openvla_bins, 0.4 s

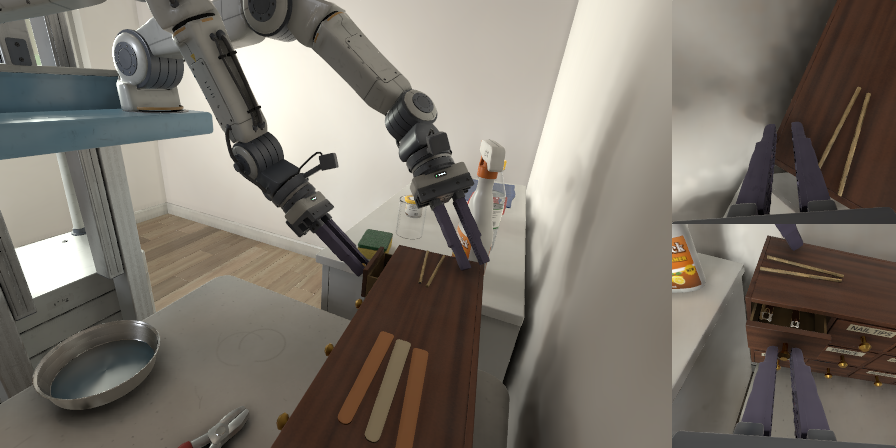R 38 66 538, 68 73 -4, -35 28 -89, 13. L 194 49 476, 30 91 -27, -95 32 1, 16. Camera 413, 5 -92 -39

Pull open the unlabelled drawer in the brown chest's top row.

97 121 140 128 128 128 0 128 128 128 128 128 128 52
